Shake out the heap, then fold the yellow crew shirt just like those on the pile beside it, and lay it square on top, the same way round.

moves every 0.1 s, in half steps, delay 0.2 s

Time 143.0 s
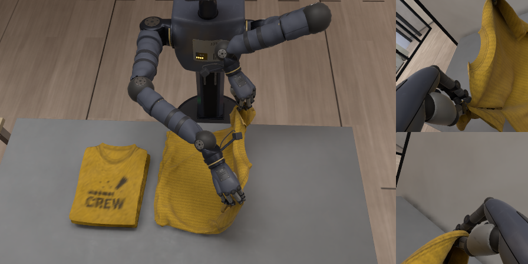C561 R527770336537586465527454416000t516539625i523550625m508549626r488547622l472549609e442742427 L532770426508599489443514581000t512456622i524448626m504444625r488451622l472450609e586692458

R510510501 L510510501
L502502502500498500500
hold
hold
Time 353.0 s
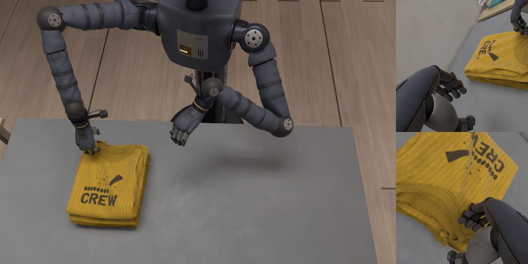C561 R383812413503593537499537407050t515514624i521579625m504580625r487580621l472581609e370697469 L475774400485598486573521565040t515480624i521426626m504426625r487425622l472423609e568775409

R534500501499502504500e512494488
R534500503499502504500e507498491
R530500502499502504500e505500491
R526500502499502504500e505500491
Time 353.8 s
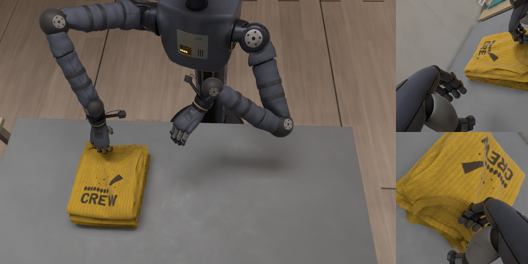C561 R397812414499593537494537407050t515514624i521579625m504580625r487580621l472581609e375695463 L475774400485598486573521565040t515480624i521426626m504426625r487425622l472423609e568775409

R506526503e491528495
R504526501e491530495
R504520501e490528499
R502512500e489522505
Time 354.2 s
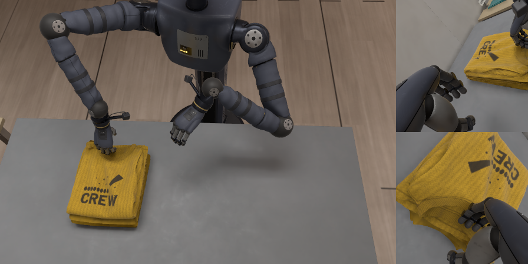C561 R399816415498593537494537407050t515514624i521579625m504580625r487580621l472581609e373700462 L475774400485598486573521565040t515480624i521426626m504426625r487425622l472423609e567775409

R500504500e493512503
hold
R500500500
hold
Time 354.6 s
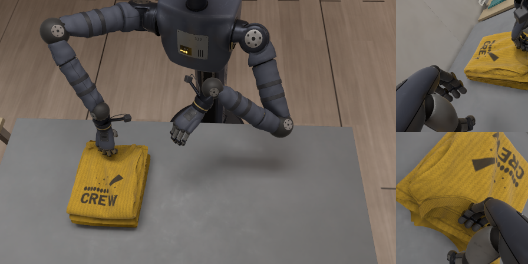C561 R399819415498593537494537407050t515514624i521579625m504580625r487580621l472581609e371705462 L475774400485598486573521565040t515480624i521426626m504426625r487425622l472423609e567775409

hold
R500502500
R500502502
R501502504
R501500506
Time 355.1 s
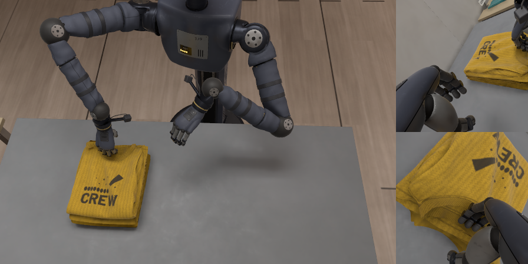C561 R399820414498593537494537407050t515514624i521579625m504580625r487580621l472581609e371705462 L475775400485598486573521565040t515480624i521426626m504426625r487425622l472423609e568775409

R501500508
R499500508
R499500508
R501500508
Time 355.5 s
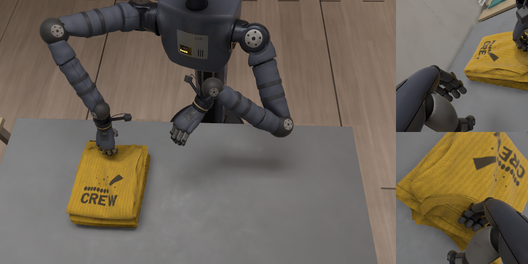C561 R399820416498593537494537407050t515514624i521579625m504580625r487580621l472581609e371705463 L475775400485598486573521565040t515480624i521426626m504426625r487425622l472423609e568775409

R501500508
R501500506m501499500
hold
R500500502
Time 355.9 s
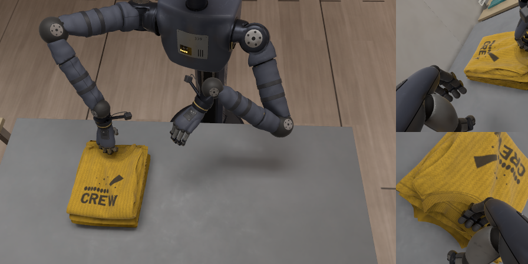C561 R399820417498593537494537407050t515514624i521579625m504580625r487580621l472581609e370705464 L475775400485598486573521565040t515480624i521426626m504426625r487425622l472423609e568775409

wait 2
R500500502
R501500504
R501500506
R501500508m499500500
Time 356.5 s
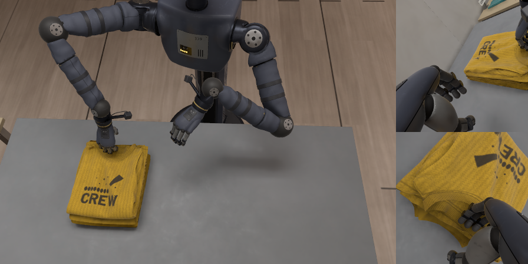C561 R399820418498593537494537407050t515514624i521579625m505579625r487580621l472581609e370705464 L475775400485598486573521565040t515480624i521426626m504426625r487425622l472423609e568775409

R501500510
R499502510
R499502508
R501500508
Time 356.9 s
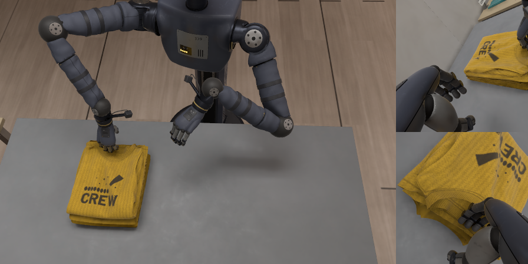C561 R400820419498593537494537407050t515514624i521579625m504579625r487580621l472581609e369705465 L475775400485598486573521565040t515480624i521426626m504426625r487425622l472423609e568775409

R501500506
R501500504
hold
R500500502
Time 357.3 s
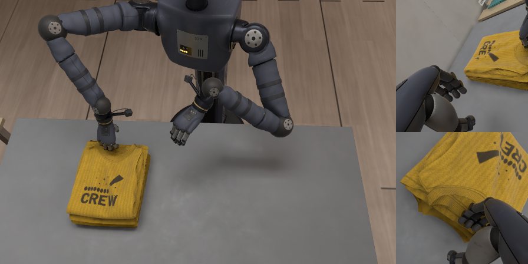C561 R400820421498593537494537407050t515514624i521579625m504579625r487580621l472581609e368705467 L475774400485598486573521565040t515480624i521426626m504426625r487425622l472423609e568775409

hold
hold
hold
R500490500
R500478502
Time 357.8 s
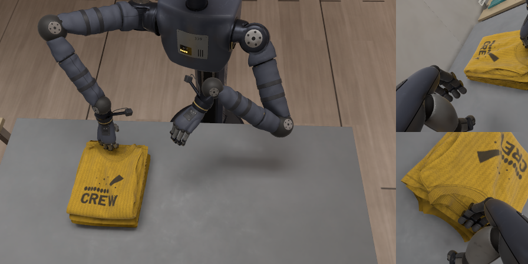C561 R400820421498593537494537407050t515514624i521579625m504579625r487580621l472581609e368705467 L475774400485598486573521565040t515480624i521426626m504426625r487425622l472423609e568775409

R501464504
R501454506
R501444508500502500500
R501436508498504500500
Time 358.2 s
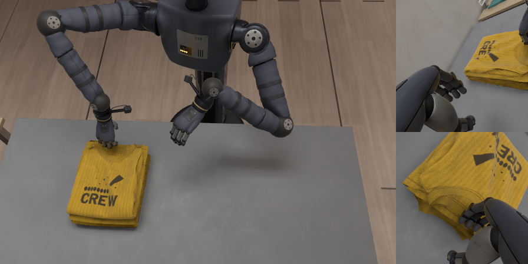C561 R400814422498593537494537407050t515514624i521579625m504579625r487580621l472581609e368702469 L475775400485598486573521565040t515480624i521426626m504426625r487425622l472423609e568775409

R501434508496506501500
R501434510494506501500
R501434510492508499500
R501434510492508499500
